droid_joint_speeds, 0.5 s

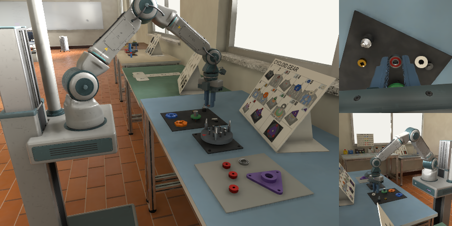R joints -18 41 -19 91 16 50 -36, 621 54 63, 0 0 -100, 50 -87 1, 21. Torso joints 487. Base. Camera 150 -957 441, 24 90 -36, 96 -26 -1

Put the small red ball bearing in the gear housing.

[0.34, -0.21, 0.02, 0.20, -0.10, 0.00, -0.48, 1.00, 0.000, 0.000, 0.000, 0.000]
